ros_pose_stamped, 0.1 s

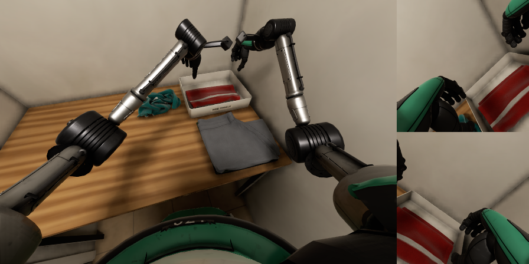R 688 -261 230, 23 5 -97, 96 15 24, 46, tips 14 16 124, 21 77 125, 4 77 125, -13 78 122, -28 80 109. L 652 -65 230, 24 0 -97, -97 4 -24, 47, tips 15 -16 124, 21 -78 125, 4 -78 125, -13 -78 121, -28 -80 109. Base. Head -7 49. Camera 115 -18 526, 59 -7 -81, -12 -99 0
right_pose: {position: {x: 0.6884, y: -0.2610, z: 0.2299}, orientation: {x: 0.643, y: 0.756, z: 0.096, w: 0.074}}
right_gripper: {position: 0.0459}
right_thumb: {thumb_x: 0.0145, thumb_y: 0.0165, thumb_z: 0.1242}
right_index: {index_x: 0.0209, index_y: 0.0775, index_z: 0.1252}
right_middle: {middle_x: 0.0036, middle_y: 0.0773, middle_z: 0.1251}
right_ring: {ring_x: -0.0125, ring_y: 0.0778, ring_z: 0.1215}
right_little: {little_x: -0.0277, little_y: 0.0799, little_z: 0.1094}
left_pose: {position: {x: 0.6524, y: -0.0651, z: 0.2303}, orientation: {x: -0.687, y: 0.717, z: -0.083, w: 0.089}}
left_gripper: {position: 0.0467}
left_thumb: {thumb_x: 0.0145, thumb_y: -0.0160, thumb_z: 0.1244}
left_index: {index_x: 0.0208, index_y: -0.0776, index_z: 0.1251}
left_middle: {middle_x: 0.0040, middle_y: -0.0778, middle_z: 0.1253}
left_ring: {ring_x: -0.0129, ring_y: -0.0783, ring_z: 0.1213}
left_little: {little_x: -0.0277, little_y: -0.0802, little_z: 0.1092}
base: {forward: 0.0000, left: 0.0000, turn_left: 0.000}
head: {pan: -0.119, tilt: 0.852}

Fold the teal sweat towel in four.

right_pose: {position: {x: 0.6922, y: -0.2538, z: 0.2302}, orientation: {x: 0.643, y: 0.757, z: 0.092, w: 0.075}}
right_gripper: {position: 0.0462}
right_thumb: {thumb_x: 0.0146, thumb_y: 0.0169, thumb_z: 0.1242}
right_index: {index_x: 0.0209, index_y: 0.0776, index_z: 0.1252}
right_middle: {middle_x: 0.0037, middle_y: 0.0768, middle_z: 0.1251}
right_ring: {ring_x: -0.0125, ring_y: 0.0773, ring_z: 0.1216}
right_little: {little_x: -0.0276, little_y: 0.0793, little_z: 0.1094}
left_pose: {position: {x: 0.6564, y: -0.0581, z: 0.2293}, orientation: {x: -0.687, y: 0.716, z: -0.085, w: 0.085}}
left_gripper: {position: 0.0470}
left_thumb: {thumb_x: 0.0147, thumb_y: -0.0166, thumb_z: 0.1244}
left_index: {index_x: 0.0207, index_y: -0.0774, index_z: 0.1251}
left_middle: {middle_x: 0.0040, middle_y: -0.0775, middle_z: 0.1253}
left_ring: {ring_x: -0.0128, ring_y: -0.0781, ring_z: 0.1213}
left_little: {little_x: -0.0277, little_y: -0.0799, little_z: 0.1092}
base: {forward: -0.0048, left: 0.0378, turn_left: 0.037}
